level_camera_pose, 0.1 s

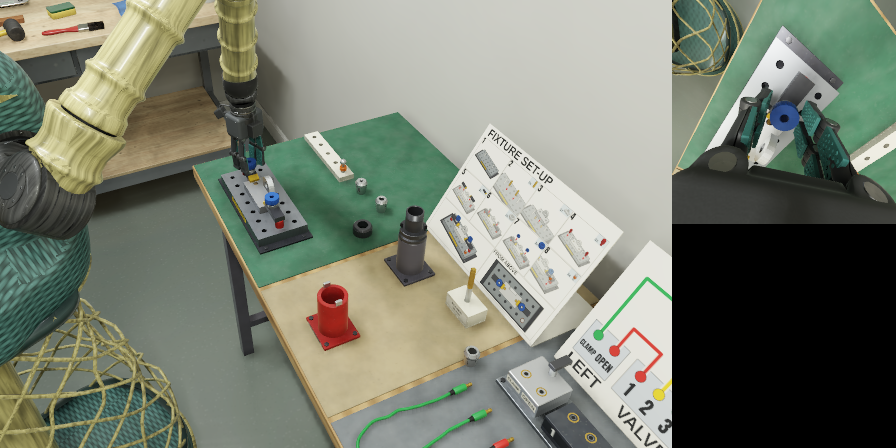R -228 944 1335, 0 100 -1, 69 1 73, 41. Camera 1894, 0 66 75, 100 0 0
R443736584500600499569501573041

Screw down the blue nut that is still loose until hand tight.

R443736584500600499528501596041
